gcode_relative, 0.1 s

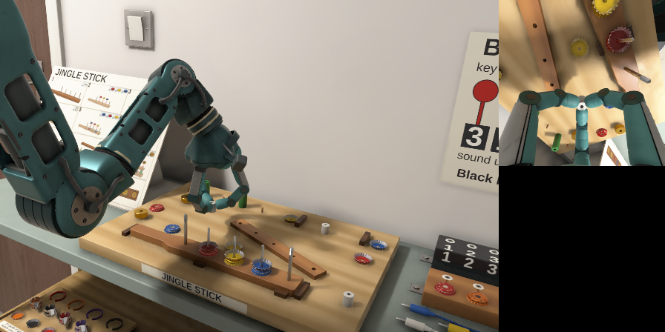R 472 -45 72, 1 0 -100, -54 84 0, 10, tips 0 -13 135, 12 7 135, -11 6 136. Base. Camera -133 -460 414, 82 46 -33, 50 -86 5

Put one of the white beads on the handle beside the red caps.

G91 G1 X-16.3 Y-9.0 Z6.0 A0.1 B0.1 C0.4 S0.0
